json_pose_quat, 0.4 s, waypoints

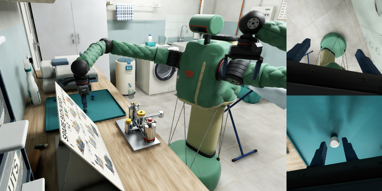R 842 -263 918, 0 0 -100, -30 -95 0, 38. L 416 361 1157, -1 0 -100, 50 -86 0, 110. Base. Camera 1226 622 1384, -63 -66 -41, -73 68 2
{"right": {"position": [0.842, -0.263, 0.918], "rotation": [0.000, 0.989, -0.150, -0.001], "gripper": 0.038}, "left": {"position": [0.416, 0.361, 1.157], "rotation": [0.000, -0.965, -0.260, 0.003], "gripper": 0.110}, "base": [0.000, 0.000, 0.000]}

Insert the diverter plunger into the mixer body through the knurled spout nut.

{"right": {"position": [0.842, -0.263, 0.907], "rotation": [-0.002, 0.989, -0.150, 0.000]}, "left": {"rotation": [0.001, -0.967, -0.254, 0.002]}, "base": [0.000, 0.001, 0.000]}
